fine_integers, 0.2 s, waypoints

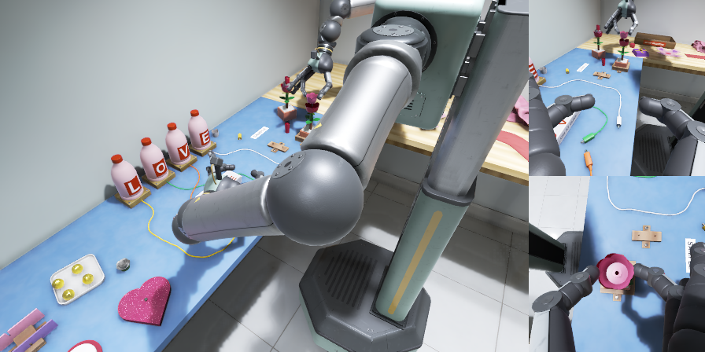R 388 -190 973, -3 63 -77, 100 5 0, 38, tips 0 -30 145, 23 86 142, 0 26 147, -23 85 142. L 350 318 994, 13 -98 -14, -99 -14 0, 46, tips 0 33 129, 23 -96 135, 0 -31 131, -23 -103 129. Base. Camera -28 801 1492, 42 -63 -65, -85 -52 -4
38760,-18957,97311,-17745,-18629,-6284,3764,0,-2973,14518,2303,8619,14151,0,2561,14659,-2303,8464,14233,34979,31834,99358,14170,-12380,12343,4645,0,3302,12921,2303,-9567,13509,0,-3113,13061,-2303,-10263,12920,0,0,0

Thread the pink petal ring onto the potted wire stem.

38233,-18573,97057,-17735,-18613,-6286,2307,0,-2377,14411,2303,8650,14134,0,1717,14476,-2303,8514,14192,35020,31832,99342,14176,-12383,12339,4650,0,3321,12955,2303,-9965,13148,0,-3123,13052,-2303,-10264,12938,-4,11,3
